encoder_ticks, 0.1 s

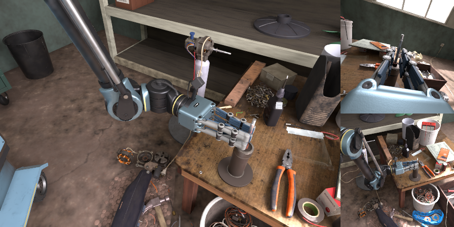R joints 91 81 162 -90 49 -89, 51 -895 147, -76 -65 1, -65 76 0, 20. Camera -251 -660 530, 72 -15 -68, -20 -98 0
3080,2972,3888,1020,2601,1033,20

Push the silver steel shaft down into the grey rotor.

3082,2958,3883,1021,2600,1032,20
